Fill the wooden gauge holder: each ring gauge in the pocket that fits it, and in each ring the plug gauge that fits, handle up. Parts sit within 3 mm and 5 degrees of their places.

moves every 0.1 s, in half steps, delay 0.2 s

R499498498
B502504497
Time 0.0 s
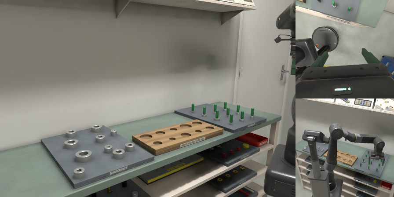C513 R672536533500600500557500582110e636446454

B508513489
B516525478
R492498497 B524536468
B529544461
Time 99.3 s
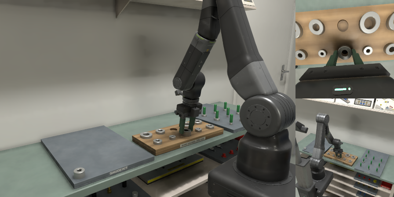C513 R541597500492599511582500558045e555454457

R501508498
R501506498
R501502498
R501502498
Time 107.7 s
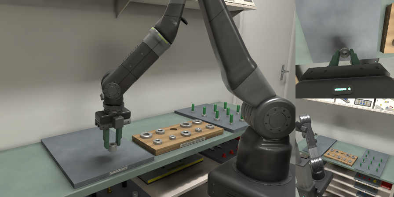C513 R473588452492599511582500558033e530458423

R573498581
R573498581
R571498583
R570498581
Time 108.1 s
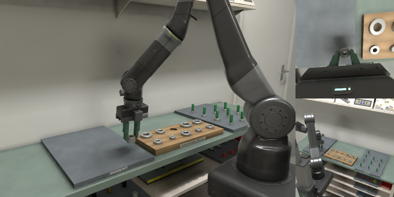C513 R486588467492599511582500558033e537455432

R570498581
R571498583
R573498581
R573498581
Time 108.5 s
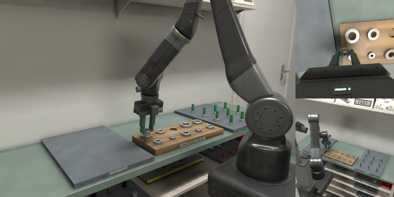C513 R503588487492599511582500558033e543454441

R570498581
R570498581
R568498577
R561502570
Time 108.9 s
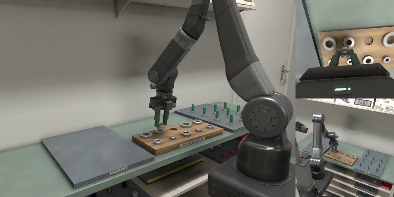C513 R516588502492599511582501558033e549454451

R553506560
R538516544
R525524527
R512522514
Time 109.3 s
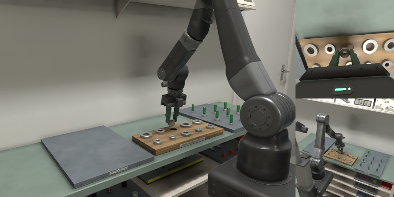C513 R527590515492599511582500558033e552456459

R504516505
hold
hold
hold
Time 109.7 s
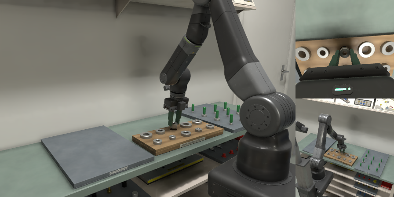C513 R529594518492599511582500558033e551459463

hold
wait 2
R501498496
hold
hold
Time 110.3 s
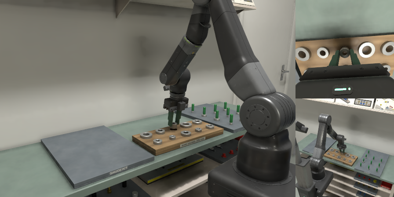C513 R529594517492599511582500558033e551459463

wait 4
R501502498
R501506498
R501510498
R501510498
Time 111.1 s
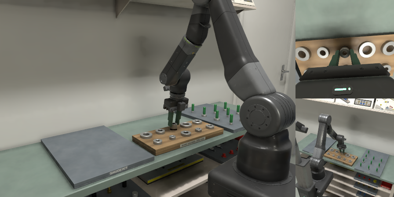C513 R529595517492599511582500558033e550459463

R501510498
R501508498
R502508497
R501508496
